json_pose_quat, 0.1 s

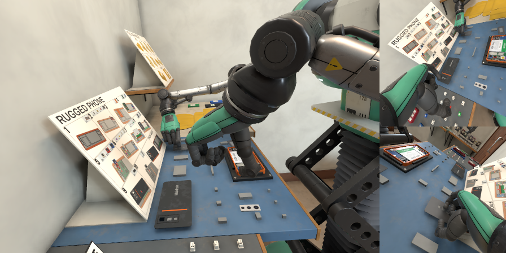R 517 -254 9, -16 4 -99, -8 100 5, 16, tips 17 25 106, 17 69 107, 6 43 74, -10 40 66, -22 39 59. L 402 201 163, -11 -11 -99, -75 66 1, 36, tips 15 -12 112, 15 -82 113, 6 -43 74, -10 -40 66, -22 -40 59. Base. Camera 447 508 349, 3 -95 -32, -100 0 -8
{"right": {"position": [0.517, -0.254, 0.009], "rotation": [0.077, 0.041, -0.996, -0.023], "gripper": 0.016, "thumb": [0.017, 0.025, 0.106], "index": [0.017, 0.069, 0.107], "middle": [0.006, 0.043, 0.074], "ring": [-0.010, 0.040, 0.066], "little": [-0.022, 0.039, 0.059]}, "left": {"position": [0.402, 0.201, 0.163], "rotation": [0.072, 0.411, -0.908, 0.028], "gripper": 0.036, "thumb": [0.015, -0.012, 0.112], "index": [0.015, -0.082, 0.113], "middle": [0.006, -0.043, 0.074], "ring": [-0.010, -0.040, 0.066], "little": [-0.022, -0.040, 0.059]}, "base": [0.000, 0.000, 0.000]}

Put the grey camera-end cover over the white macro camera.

{"right": {"position": [0.516, -0.253, 0.002], "middle": [0.006, 0.044, 0.074], "ring": [-0.010, 0.041, 0.066], "little": [-0.021, 0.039, 0.060]}, "left": {"position": [0.402, 0.201, 0.164], "thumb": [0.014, -0.012, 0.112]}}
